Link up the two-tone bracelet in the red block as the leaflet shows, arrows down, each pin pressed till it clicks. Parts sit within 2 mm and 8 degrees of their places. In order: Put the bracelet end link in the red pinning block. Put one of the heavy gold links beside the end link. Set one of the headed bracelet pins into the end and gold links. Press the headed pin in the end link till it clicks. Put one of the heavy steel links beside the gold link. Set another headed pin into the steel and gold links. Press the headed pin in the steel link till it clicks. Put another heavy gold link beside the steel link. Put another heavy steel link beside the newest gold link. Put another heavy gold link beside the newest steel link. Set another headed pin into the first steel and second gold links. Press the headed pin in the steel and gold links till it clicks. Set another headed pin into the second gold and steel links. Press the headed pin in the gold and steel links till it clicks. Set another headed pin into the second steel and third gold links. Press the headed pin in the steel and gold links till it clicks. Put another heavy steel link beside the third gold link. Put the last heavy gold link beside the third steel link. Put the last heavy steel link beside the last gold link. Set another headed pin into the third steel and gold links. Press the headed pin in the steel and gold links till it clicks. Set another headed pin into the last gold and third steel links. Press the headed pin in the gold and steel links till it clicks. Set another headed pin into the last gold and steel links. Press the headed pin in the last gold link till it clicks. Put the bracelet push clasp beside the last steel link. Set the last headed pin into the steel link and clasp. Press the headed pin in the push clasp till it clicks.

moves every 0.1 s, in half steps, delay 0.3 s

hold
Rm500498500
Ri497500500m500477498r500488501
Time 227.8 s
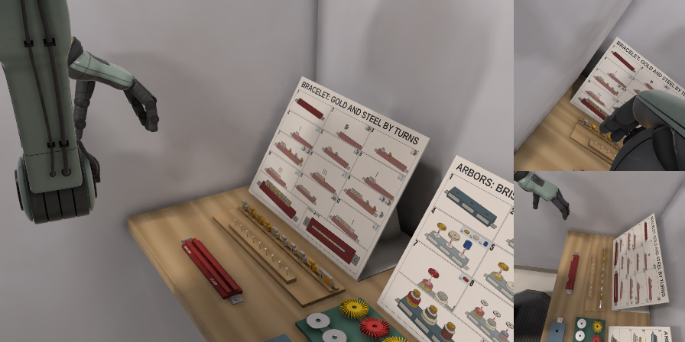C527 R428624537500600500589500545115t519487648i527625649m505626650r484626645e428609449

Ri495500500m501448482r500451492
Ri493500499m502435455r502430465
Rm502452449r503439437
Rm502479463r504470444
hold
Rm501498492r500500491
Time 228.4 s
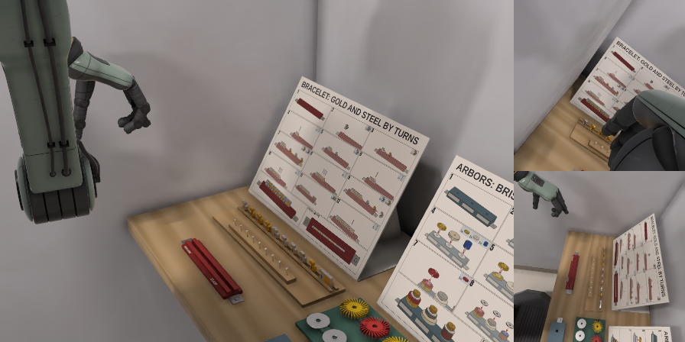C527 R428624537500600500589500545087t519487648i521623649m506564620r483564625e428609449

Ri499500500m500499494
R518500499t500503501i500497500
R546498495t500507501i500494500
R577496493t500510501i500491500
R597496492498500499500t500511501i500491500
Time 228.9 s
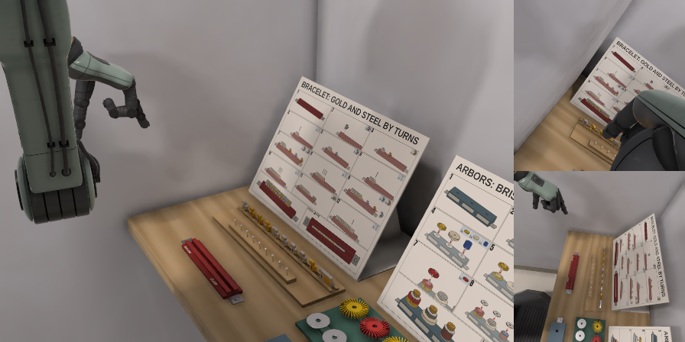C527 R428624537500600500589500546080t520487647i520620650m508552590r487548580e428609449

R606498491497502497500t500510500i500490500
R606496491497502497500t500511500i500489498
R604498492495502497500t500510500i500489492
R604496492495502495500t500509497i501490486
R606496491494504493500t500509491i502491483
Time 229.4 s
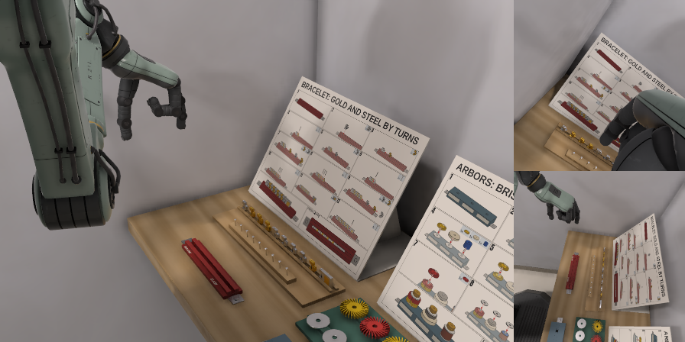C527 R452623535501600498589500545058t520502649i520606650m508552589r487548580e435610446

R606496491494504493500t501510485i502491488
R606498491495502495500t502510482i502491494
R606496493495502495500t502509488i502490499
R602496494494502493500t501509494i501490500
R598496494494502493500t500509498i501489500
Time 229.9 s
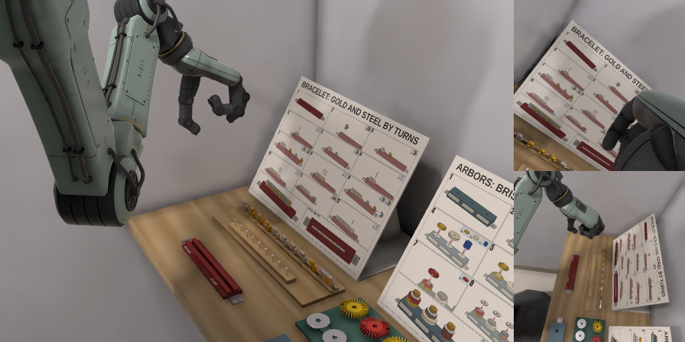C527 R481622532503600492590500543033t521518638i522588631m508552589r487548580e442610447

R583498493496502495500t500508500i500495500
R561498496499502496500i500495500
R537498498499502496500t500506500i500497500
R515498500t500508500
Rt501500499i501496499r500500499
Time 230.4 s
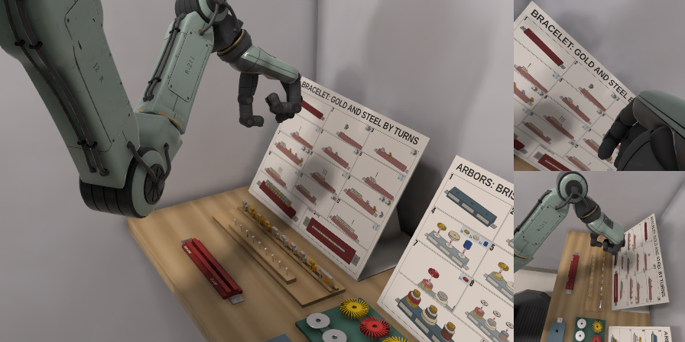C527 R506622529506599487591500541013t522532629i524575631m508552589r487548580e451608450

Rt501506496i502491495m500500497r500500497
R498500501500500500500t500499500i500500499m500501500r500500499
R500504500t499502501i499503501r500500501
R500512500t499498501i499503502m500500502r500500501e501512502
R500526500t501506497i501495498m500500498r500500498e501528502
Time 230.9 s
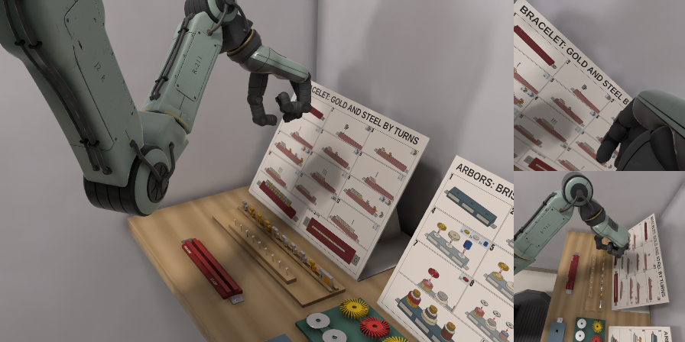C527 R509622529507599487591499541002t523539627i525567628m508552588r487548579e452608451

R500538500t500502500i500501500m500500501r499500500e500540500
R500546500m500500501r500500501e499542498
R500550500i499504502e499542496
R500544500e499540498
R499540498e500540500
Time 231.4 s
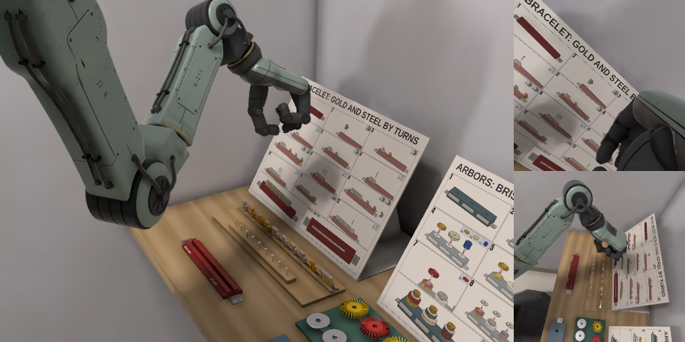C527 R509628529507599487591499541000t523542627i525569629m508553589r486548579e452613451

R500540500e500540500
R500540500e500540500
R500540500e500540500
R500538500e500540500
R500538500e501540502
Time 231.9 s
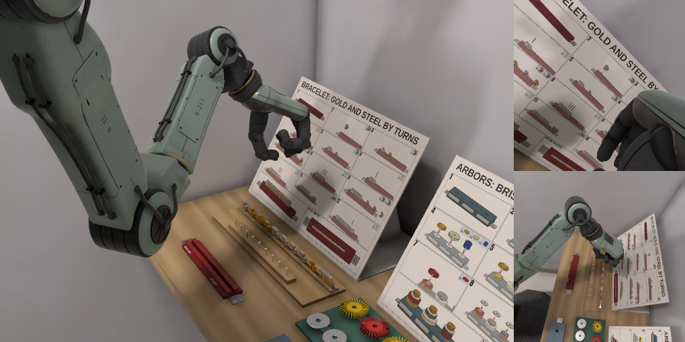C527 R509641529507599487591499541003t522541629i524572631m508552590r487548580e452624450

R500540500e500540500
R500540500e500540500
R500540500e500540500
R500536500e501540502
R499528498e502538506
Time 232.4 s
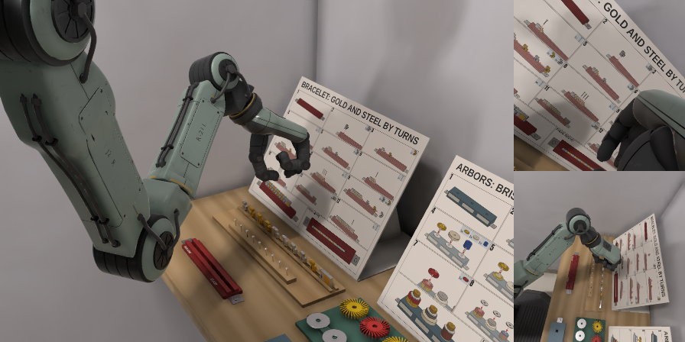C527 R509652529507599487591499541003t522541629i524572631m508552590r487548580e452635451

R500514500e502524506
hold
R500500500
hold
hold
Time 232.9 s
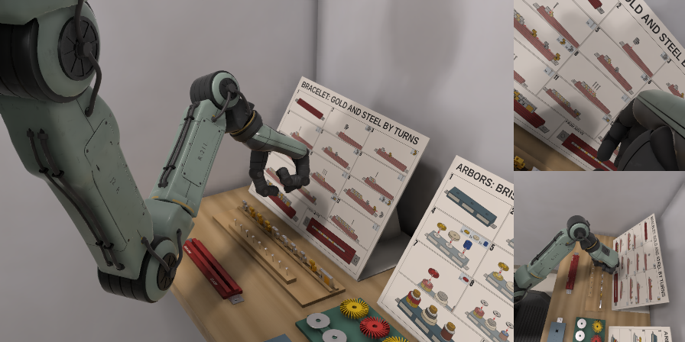C527 R509659529507599487591499541003t522541629i524572631m508552590r487548580e452645451

hold
R498518509
R494538516
R491550521
R492552523
R491554521
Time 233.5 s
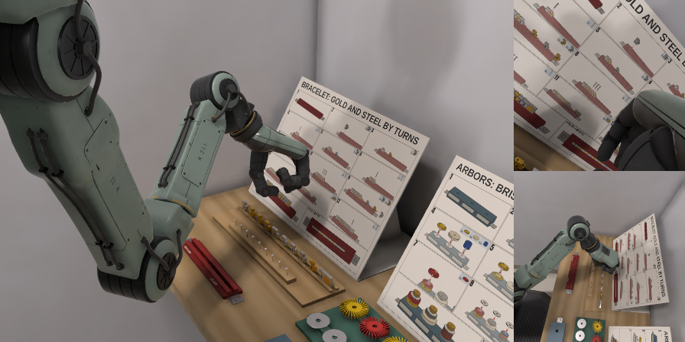C527 R509660530507599487591499541003t522541629i524572631m508552590r487548580e452645451

R492554517
R494548510
R499536502
R500520500
hold
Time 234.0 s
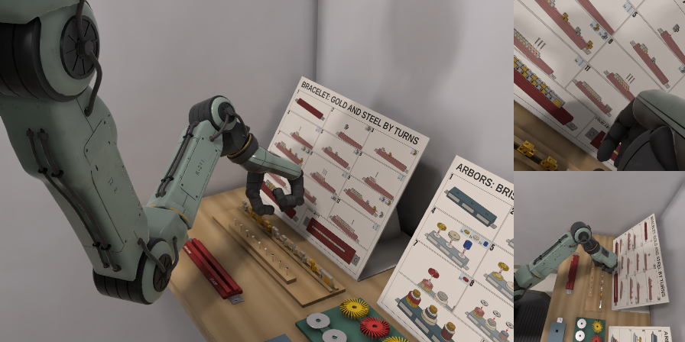C527 R507675536507599486591499541003t522541629i524572631m508552590r487548580e451646450

hold
hold
R502518499
R502534499
R501534498
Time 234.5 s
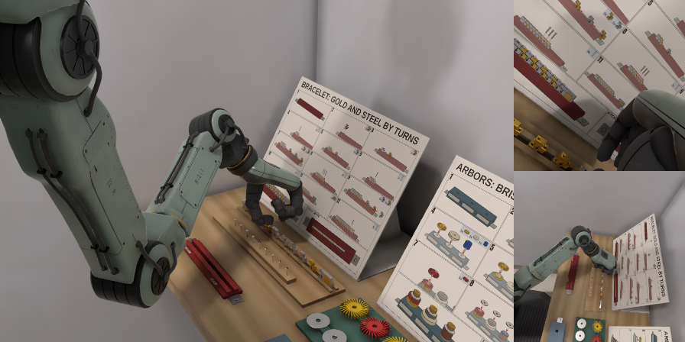C527 R507680536507599487591499541003t522541629i524572631m508552590r487548580e450646449

R500524500
R500514500
hold
hold
hold
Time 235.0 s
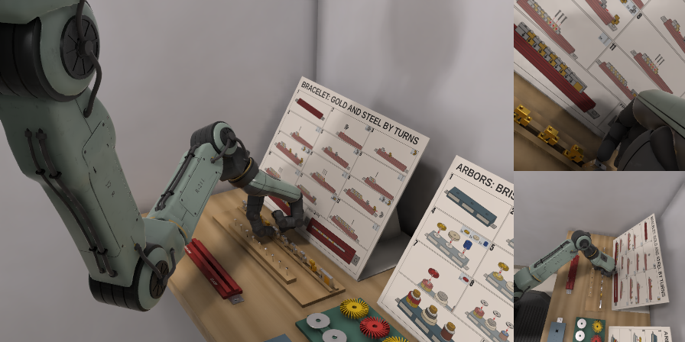C527 R507687536507599487591499541003t522541629i524572631m508552590r487548580e450646448

Rt500504500i500497500
Rt500506500i501495500
hold
Rt500504500i501495500
Rt500499500i500499500
Rt500501498i500497498m500500498r500500499
Rt501504497i501495497m500499496r500500496
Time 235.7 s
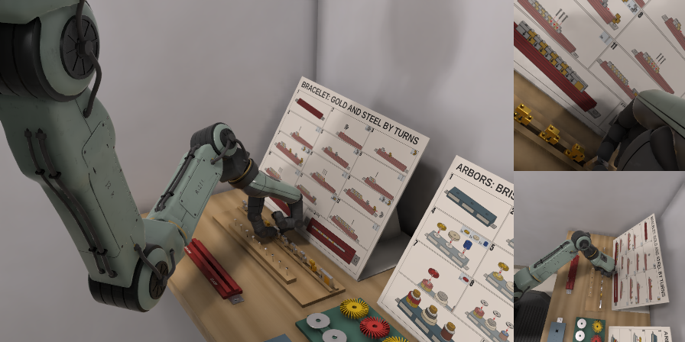C527 R507687536507599487591499541000t522545629i525568631m508552590r487548580e450647447

Rt501507496i501494496
R500488500i501495497m500500496r500500496
R500466500t501507497i501494497m500500496r500500497
R481456497m500500496r500500497
R447464490m500500496r500500497
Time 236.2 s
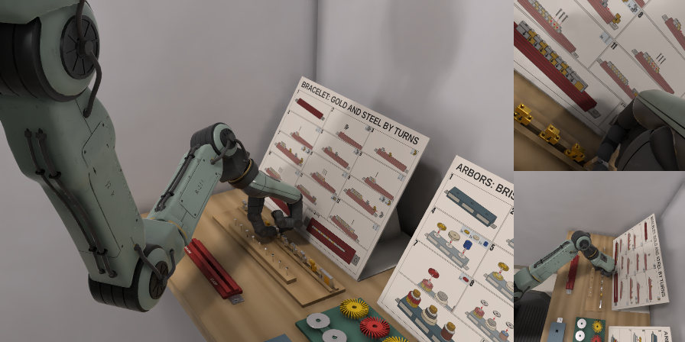C527 R507687536507599487591499541000t522545628i525566630m508552587r487549577e450647447

R420478483m500500496r500501497
R409490480499502498500
R407498480501502496500m500500496r500501497
R407506478502502493500
R409508480504502493500m500501498r500501497
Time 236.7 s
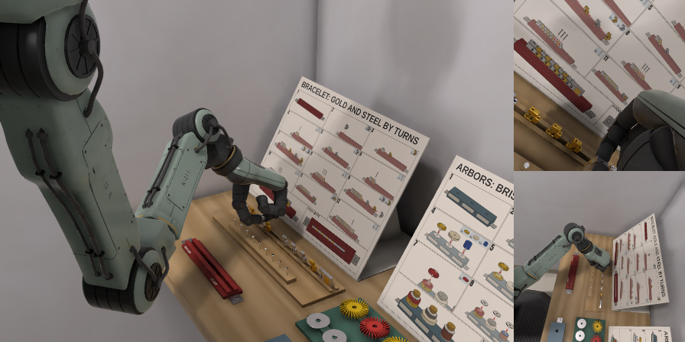C527 R497678534507599487591499541000t522546628i525566630m508552580r487549572e446647446

R412508481506502492500
R427512483504500493500m500502499r499501498
R451518489503500495500
R474518495
hold
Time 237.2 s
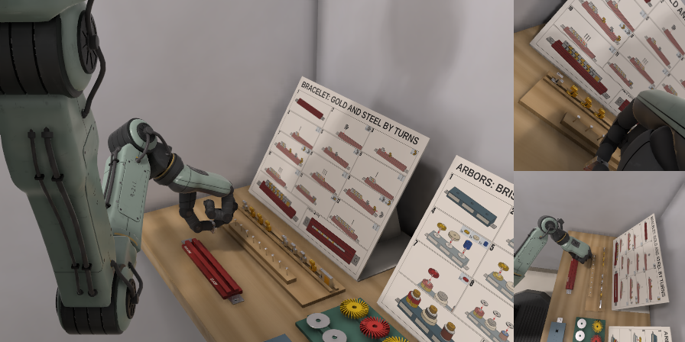C527 R473679529514599491592490539000t522546628i525566630m508553577r487550568e439650436

R498504501
hold
hold
R499504498
R499508498
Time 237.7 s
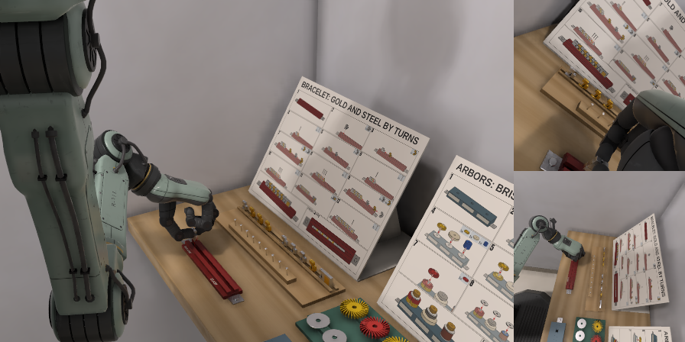C527 R466682528517598492591487539000t522546628i525566630m508554576r486551567e438650433

R499508498
R500506500
R500508500
R500510500
R500510500502500499500
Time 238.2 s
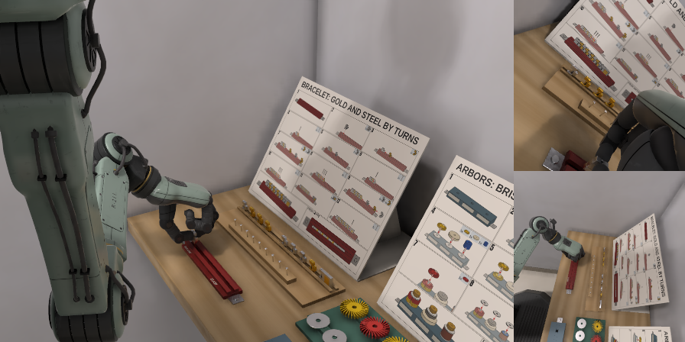C527 R465683527517598492591488539000t522546628i525566630m508554576r486551567e438651433

R500508500
R500508500
R500510500
hold
hold
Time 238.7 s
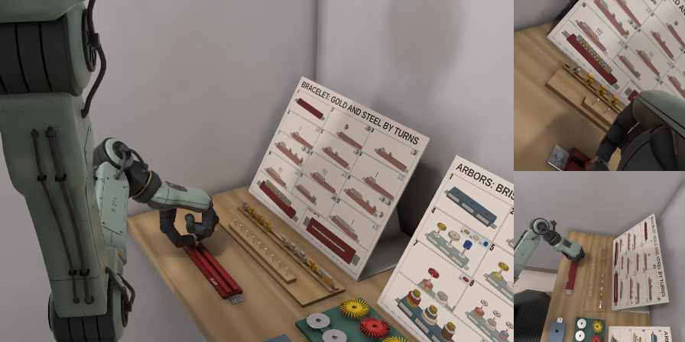C527 R466686528517598493591487539000t522546628i525566630m508554576r486551567e438651432

hold
Rt501503499i501497499
Rt500499500i500499500
Ri500501500
Rt500499500
Rt500499500i500501500
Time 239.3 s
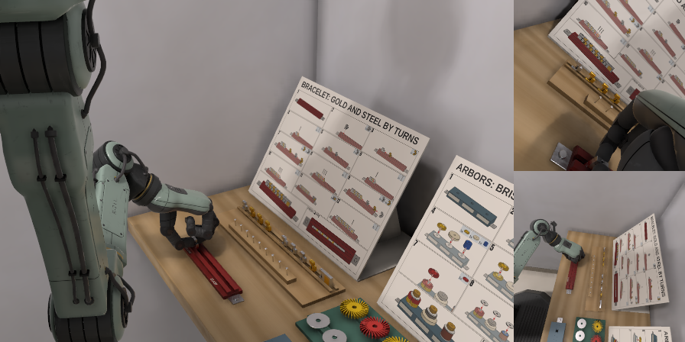C527 R465687528517598493591487539000t522546628i525566630m508554576r486551567e438651432

Rt500499500i500502500
Rt500496500i499504500
Rt500497500
Rt500498500m500499505r500499504
Rm500499507r501499506
R500486500m500500507r500500508
R500462500m500500507r500499507
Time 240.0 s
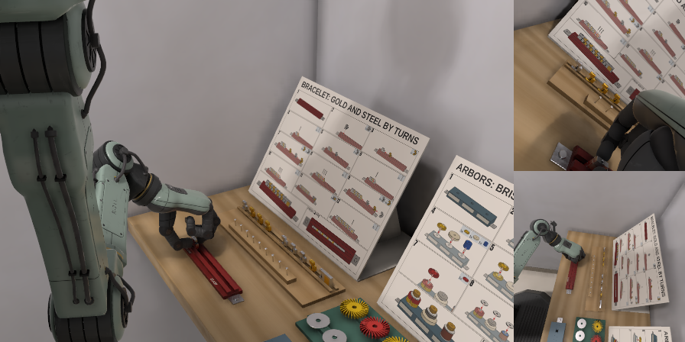C527 R465687528517598493591487539002t522541628i524571630m508554576r486551567e438651432

R519454507498500501500m500500503r500499506
R551466521497500503500m500500503
R575482531495500505500m500500503r500499502
R584490535496498507500
R587494536495498505500r500500501
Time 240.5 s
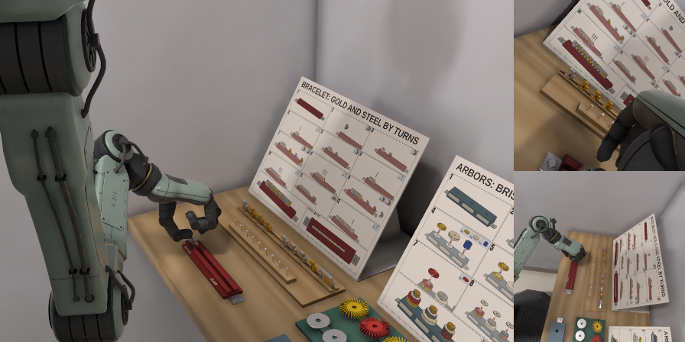C527 R467681528517598493591487539002t522541628i524572630m508553585r486549577e438650434

R586494534497500505500m500500502
R584494533497500505500
R579496532497498505500
R564504528499498504500
R540514516
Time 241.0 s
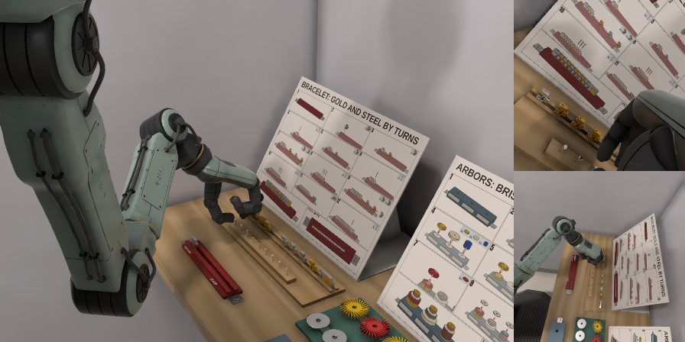C527 R489678537510599489592495540002t522541628i524572631m508553588r486549579e444647446

R519516507500500500500
R507510502
R501502502
hold
hold
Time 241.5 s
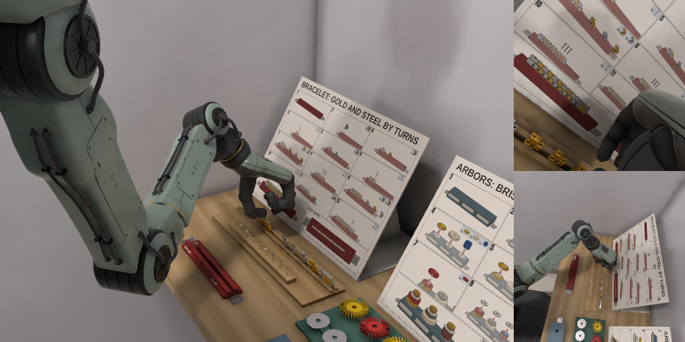C527 R503679542506599486591500541002t522541628i524572631m508553590r486549580e450644454

R500516500
R498532501
R498534499
R499526498
R499514498
R500506500
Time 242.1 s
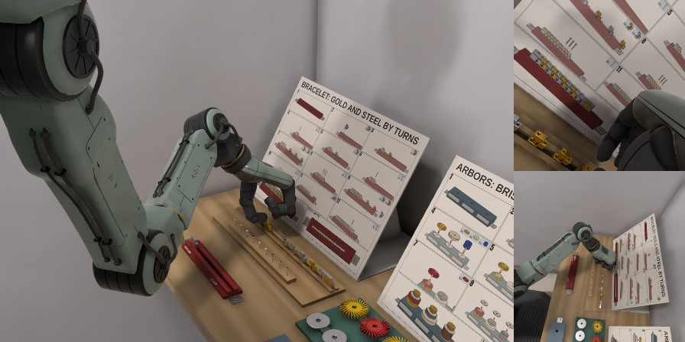C527 R503683543507599487591499540002t522541628i524572631m508553590r486549580e450644454

hold
hold
Rt500501500i500498500
Rt500504500i500495500
hold
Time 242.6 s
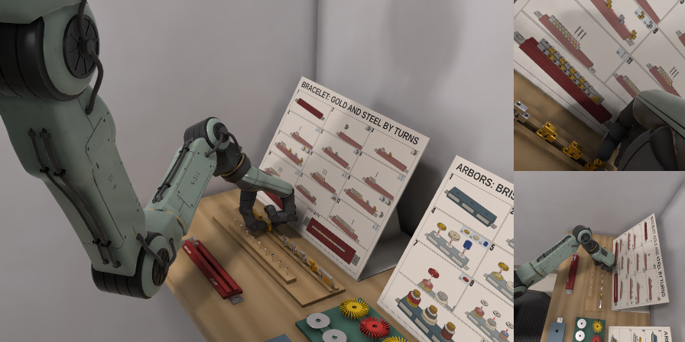C527 R503687543507599487591499541002t522541628i524572631m508553590r486549580e450645453

Rt500504501i500495500
Rt500503501i500495500
Rt500499500i500499499
Rt501502497i501497497m500499498r500500498
Rt501505496i501495496m500499496r500500496
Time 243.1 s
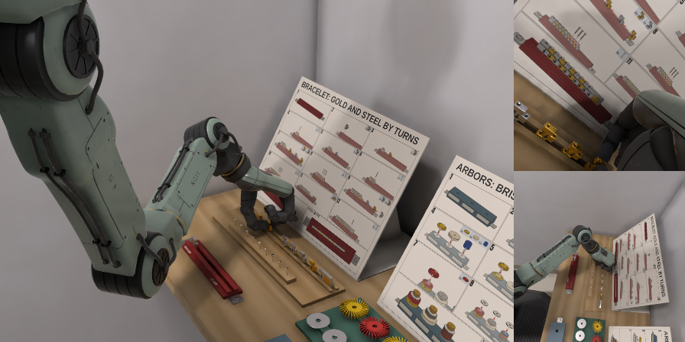C527 R503687543507599487591499541000t522545629i524567631m508553590r486549580e450645453

R500496500t501506496
R500478500t501506498i501494498m500500496r500500496
R495458497m500500496r500500497
R472458481m500500496r500500497
R447470465t501507497i501494497m500500496r500501497
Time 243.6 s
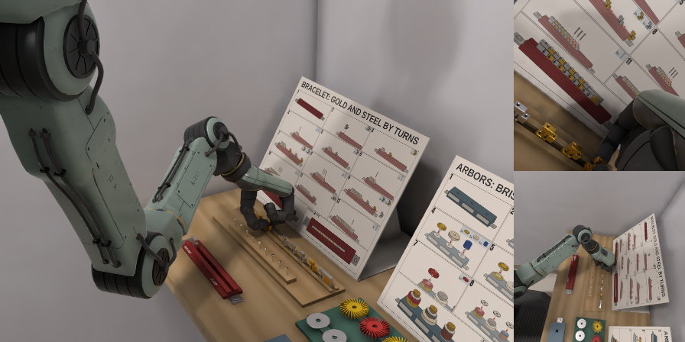C527 R503686543507599487591499541000t522545627i525566630m508552586r486549576e450645453

R429484455498500499500i501493497m500500496r500501497
R422496451493500498500
R421506454484502494500m500500496r500501497
R420510458477502492500
R423512461476502490500
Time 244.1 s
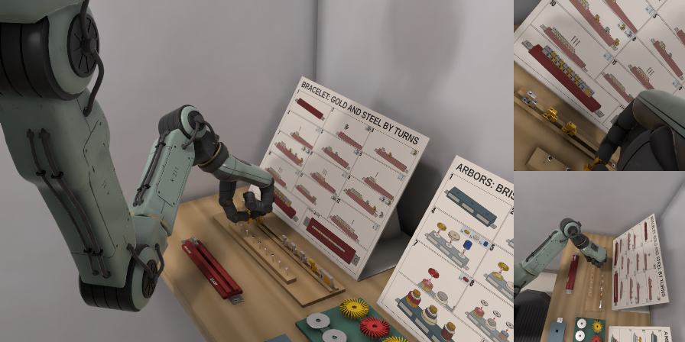C527 R491678535508599486591498541000t522545628i525565631m508552580r486550571e446647447

R430512463476502490500m500502499r500501498
R451518472482502495500
R471522485489502497500
R488516493
R496506499
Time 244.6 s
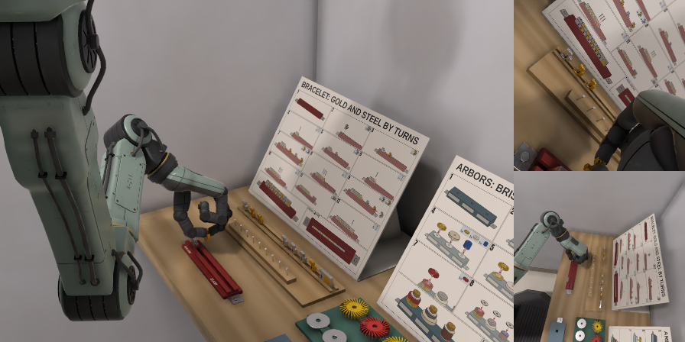C527 R471680524516594469592498540000t522545628i525565631m508553576r486551568e439648443

hold
R499500498498500501500
hold
R500500500
R499506502
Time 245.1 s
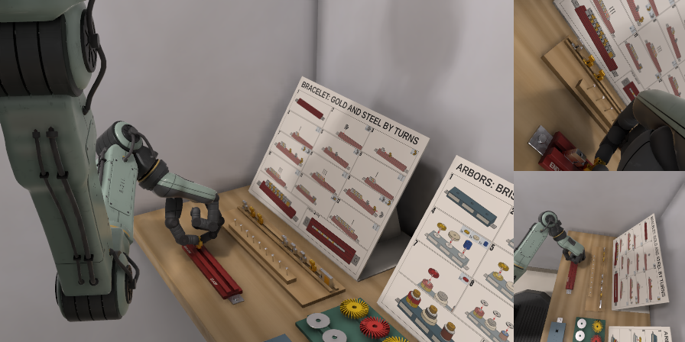C527 R469683522517592465592498539000t522545628i525565631m508554576r486551567e438648443

R499510502502500499500
R501508502503498497500
R502504501505498496500
R502504499513498496500
R499508496519498495500
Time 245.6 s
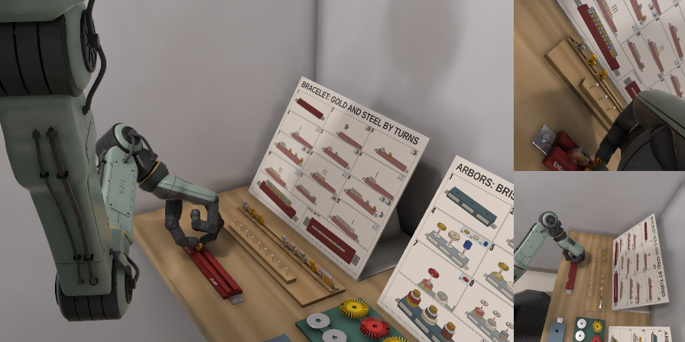C527 R468684522517592465592498539000t522545628i525565631m508554576r486551567e437648443

R496506495522498498500
R498506494524498504500
R501506496524498506500
R501504496522500504500
R496502501513500503500
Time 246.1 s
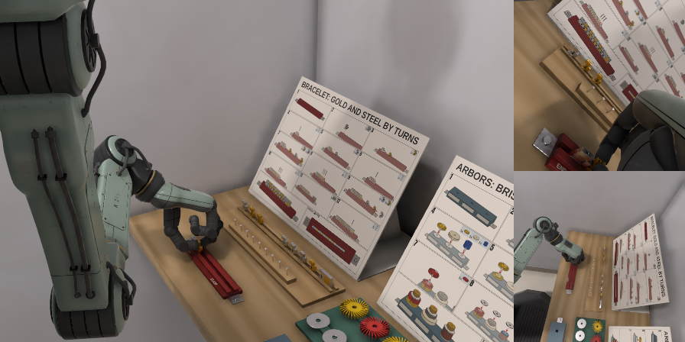C527 R468686523520596480591489540000t522545628i525565631m508554576r486551567e438650435

R494502508
R494502510
R494500510500500500500
hold
R499500502
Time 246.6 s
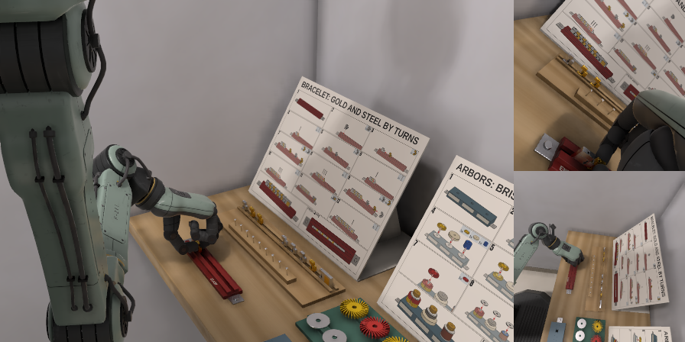C527 R468687524517598493591487539000t522545628i525565631m508554576r486551567e438651428

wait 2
Rt501503499i501496498
Rt501500500i500499500
Rt500499500i500501500
hold
Rt500499500i500501500
Rt500499500i500501500
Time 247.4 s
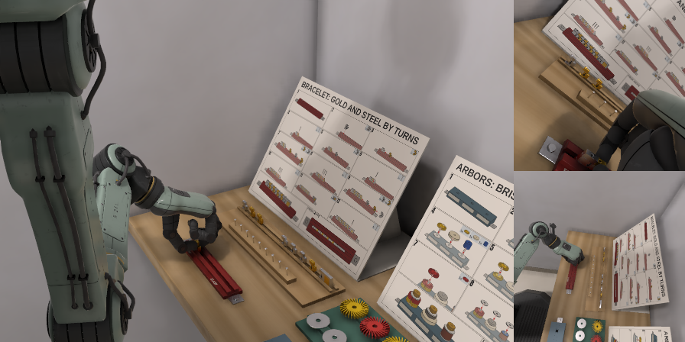C527 R467687524517598493591487539000t522545628i525566631m508554576r486551567e438651429

Rt500495500i499505500
Ri499505499
Rt500497500m500499503r500499502
Rt501500500m500499507r500499506
R502484501r500499506
R505456503m500500507r500499507
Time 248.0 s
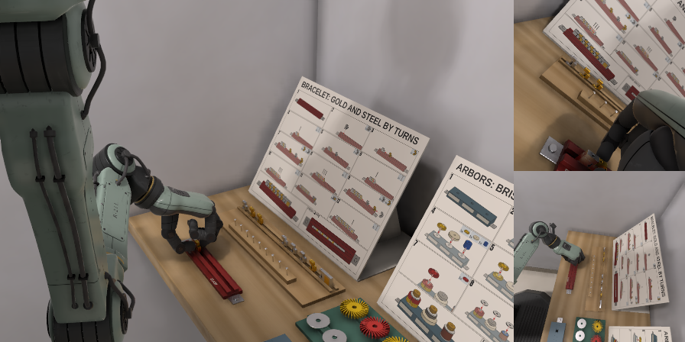C527 R467687525517598493591487539003t522540628i524571631m508554576r486551567e438651429

R526446518503500503500m500500507r500499506
R557458540508498508500m500500503r500499505
R579472553510496512500m499500503r500499504
R584478556510496512500m499500502
R570488549509498510500
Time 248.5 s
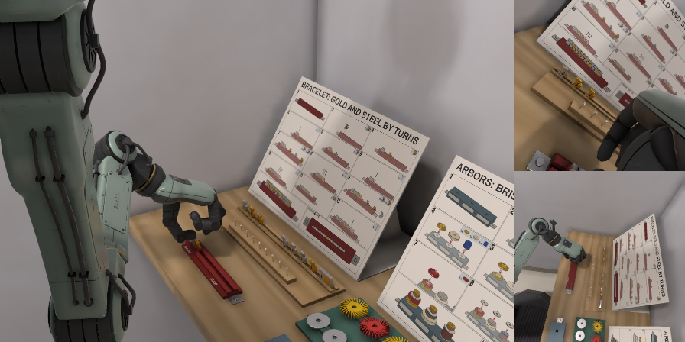C527 R469680526516598494591487539004t522540628i524573631m508553586r486549576e438651432

R546506533508498506500
R526512518
R510508506
hold
hold
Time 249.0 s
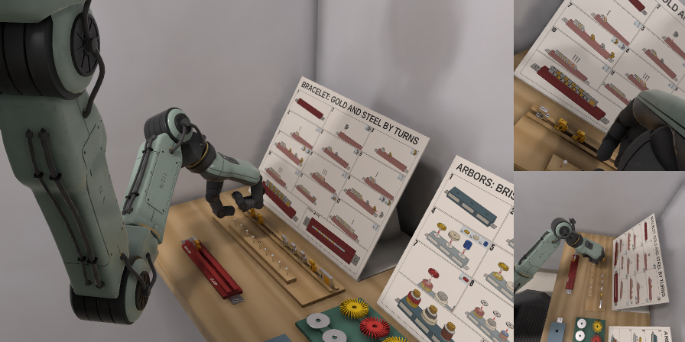C527 R488676540506600502591494541003t522540628i524573631m507553589r486548580e444649442

hold
R498518499
R496534499
R498536501
R500526500
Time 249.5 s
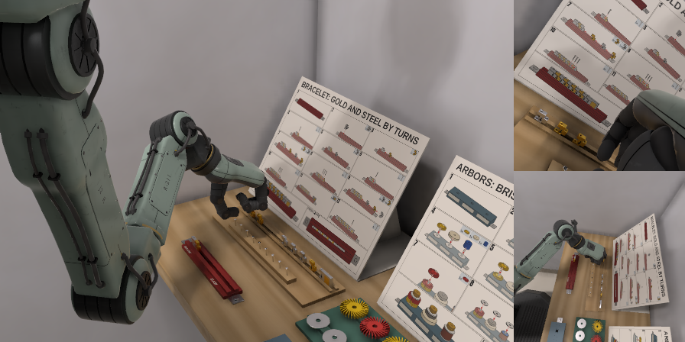C527 R489677540507600503591493541003t522540628i524573631m507553589r486548580e444649442

R500514500
R500504500
hold
hold
Rt500503500i501496500
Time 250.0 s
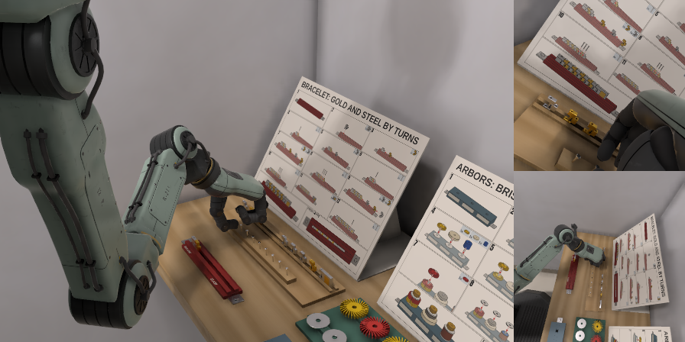C527 R489684540507600503591493541003t522540628i524573631m507553589r486548580e443649440

Rt500504500i501495500
Ri501495500
Rt500503501i501495500
Rt500503501i500495500
Rt500503500i500495500
Rt500504500
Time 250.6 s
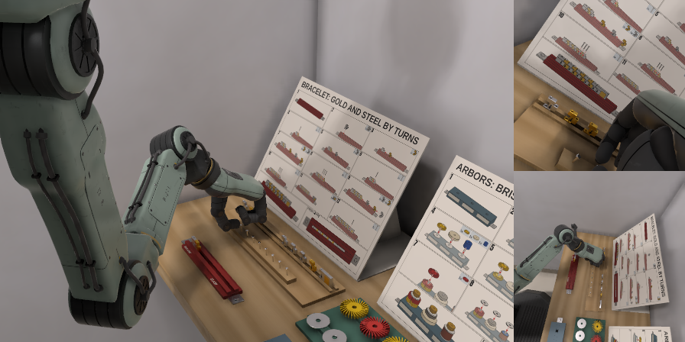C527 R489684540507600503591493541000t523544628i525568631m507553589r486548580e443649440

Rt500500499i500499499
Rt500502498i501497498m500500499r500500499
Rt500503498i501496497m501500497r500500497
R500486500m501500496r500500496
R498462499m500500496
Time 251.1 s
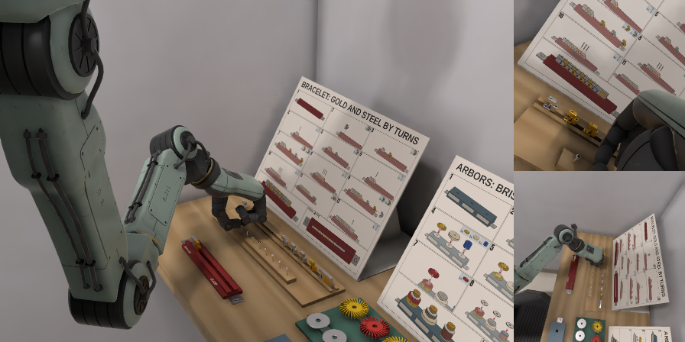C527 R489684540507600503591493541000t522547629i525564631m507553589r486548580e443649440

R477452486m500500497r500501497
R447462465500502500500m500500498
R426474450m500500498r500501498
R421480447
R431488453499502502500
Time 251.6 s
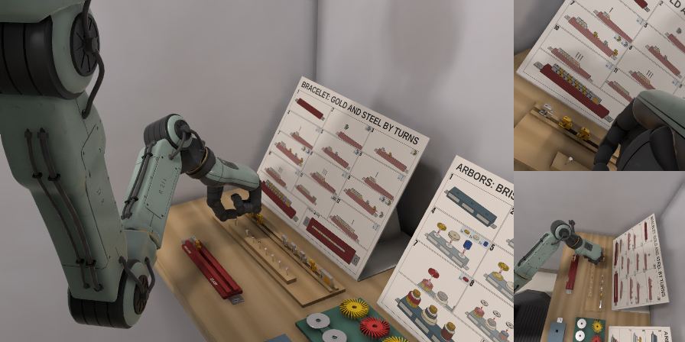C527 R485677538507600503591492541000t522547628i525563630m508553584r486549575e443649440

R449496464
R469502479
R485502492
hold
R500500500
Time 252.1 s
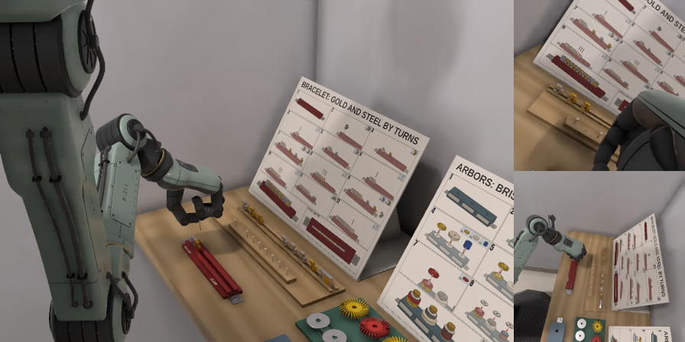C527 R468673527507600504592492539000t522547628i525563630m508553582r486550574e439651430

hold
R500506500501500502500
R500518500502502506500
R500522500502502508500
R500518500
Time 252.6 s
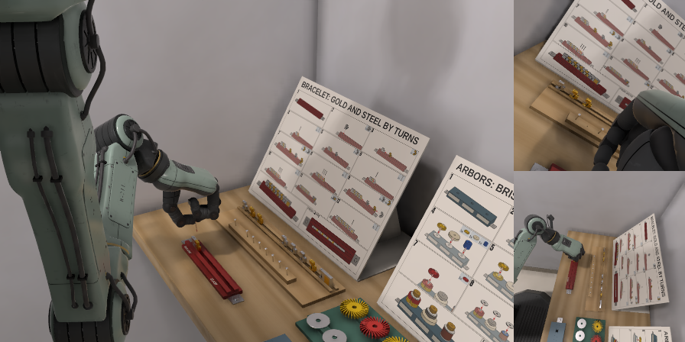C527 R467673526506600503592493539000t522547628i525563630m508553582r486550574e439651429

R500514500
R500510500
R499506498
R499504498
R500504500
